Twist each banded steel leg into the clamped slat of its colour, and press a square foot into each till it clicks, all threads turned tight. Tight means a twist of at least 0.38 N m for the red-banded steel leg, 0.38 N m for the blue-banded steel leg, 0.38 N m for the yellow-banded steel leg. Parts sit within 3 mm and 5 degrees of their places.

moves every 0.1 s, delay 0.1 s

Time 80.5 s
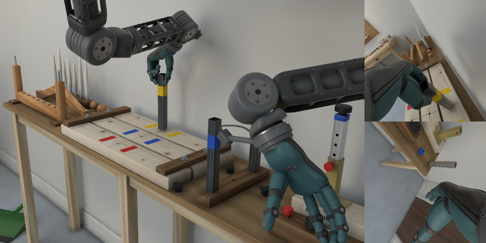C519 R547592387490564424589540523096t515488623i521606624m504606625r487607622e614528434 L483585603500600500576500435018t517468623i524434625m507435625r490460563e443540518

L499500503500538500500t503464481i497521493m498520490r500500497
L499501504500551499500t502459477i497524491m499521489r500500497e444491498
L499501505500558499500m500518490r500500497e437483503
L500501505499561499500t497459477e441475510
L502501506500559499500i499526490m501504499r500499497e450469517
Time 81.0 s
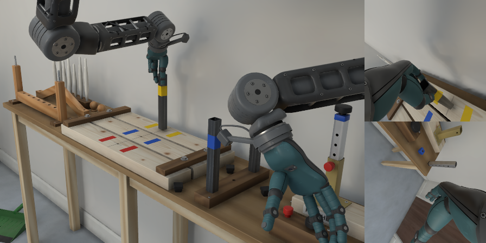C519 R547592387490564424589541523096t515488623i521606624m504606625r487607622e614528434 L482585605499600499497499400012t523468623i522433625m505448619r490460559e415534518

L503501505500554499500t495459476m501501500e462468522
L504502504500550499500
L504502503500546499500t495459476r500499499
L504501502499542499500
L504501502499540499500t497460477m500505499r500499499
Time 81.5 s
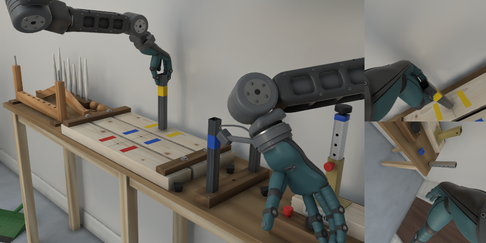C519 R547592387490564424589540523096t515488623i521606624m504606625r487607622e614528434 L483585607499600500421499439013t518467623i523433625m506445621r490458556e403518530

L504501502499541499500
L505501501500542500500
L505501501500543500500
L505501500500548500500
L505501499500556500500t499461478i497527489m500503499r500499500
